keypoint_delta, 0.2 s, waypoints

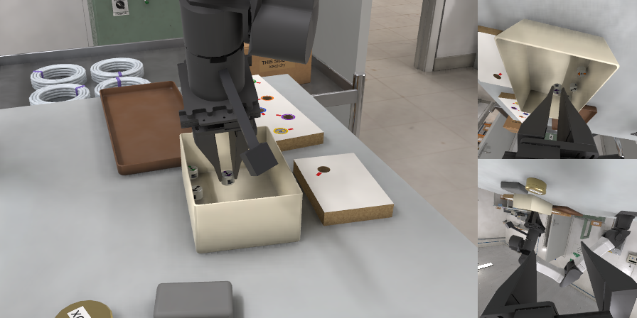R -237 238 257, 34 26 90, -90 37 23, 75. L -16 310 528, 1 94 35, -99 7 -16, 14. Camera 363, -1 49 87, 100 1 0

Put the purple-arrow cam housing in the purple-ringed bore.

R500500500 L491465514534504492514503484
